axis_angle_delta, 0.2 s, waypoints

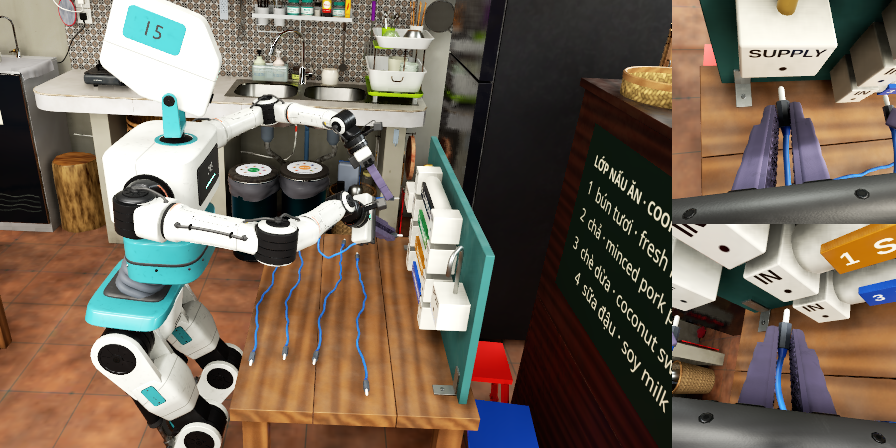R 619 127 151, 56 60 -58, 2 -70 -71, 12. L 616 292 200, 58 -19 -80, 4 -96 26, 12. Base. Camera 493 -1317 885, -2 90 -44, 100 4 4

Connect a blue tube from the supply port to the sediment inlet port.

right position: 1.3 0.2 0.1; rotation: -0.90 0.43 0.09 0.8; gripper: 0.0
left position: 1.3 -0.3 -0.1; rotation: 0.11 -0.79 -0.61 0.9; gripper: 0.0
base: 0.0 0.0 0.0
